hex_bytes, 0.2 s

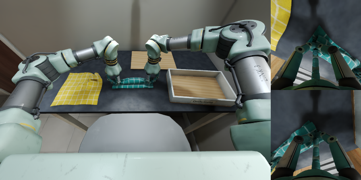R 101 491 425, 3 100 -7, 43 -7 -90, 2, tips 0 -8 148, 7 4 148, -8 6 148. L -129 491 413, -2 100 -7, 32 7 94, 0, tips 0 5 147, 5 -4 148, -10 -7 148. Base. Camera 1280, 0 81 58, 100 0 0

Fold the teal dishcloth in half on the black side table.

7FC80180B800800800EC38008008008008008008008008008087FC804800800800F3E800800800800800800800800800800800800
